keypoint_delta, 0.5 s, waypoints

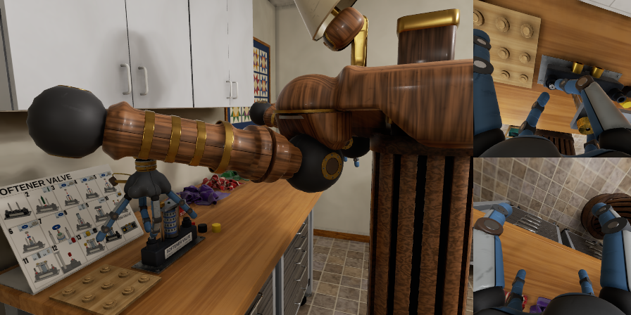R 491 278 1561, 0 100 0, -70 0 -72, 195, tips 0 -110 179, 109 0 179, 0 109 179, -109 0 179. L -263 346 886, 0 100 0, -56 0 83, 23, tips 0 21 179, 139 0 163, 0 -21 179, -140 0 162. Base. Camera 1411, 0 15 99, 100 3 0

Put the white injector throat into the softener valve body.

R500500500501500501503501499 L510410530498500504502500496t500500500i507500494m500499500r495500495 B500500500
